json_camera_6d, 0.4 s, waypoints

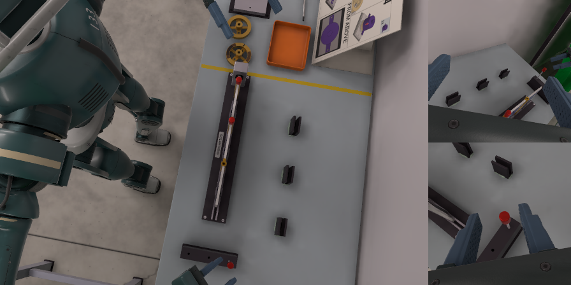R 23 301 836, 60 -25 76, 57 80 -18, 44. L 78 -250 732, 49 86 10, -83 50 -23, 110. Base. Camera 1070, 0 -22 -98
{"right": {"position": [0.023, 0.301, 0.836], "rotation": [0.564, -0.539, -0.625, 0.567, 0.803, -0.181], "gripper": 0.044}, "left": {"position": [0.078, -0.250, 0.732], "rotation": [0.248, -0.025, -0.968, -0.834, 0.503, -0.227], "gripper": 0.110}, "base": [0.000, 0.000, 0.000]}

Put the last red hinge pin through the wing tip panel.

{"right": {"position": [0.024, 0.302, 0.836], "rotation": [0.570, -0.536, -0.623, 0.561, 0.808, -0.181], "gripper": 0.044}, "left": {"position": [0.078, -0.250, 0.732], "rotation": [0.248, -0.025, -0.968, -0.834, 0.503, -0.227], "gripper": 0.110}, "base": [0.000, 0.000, 0.000]}
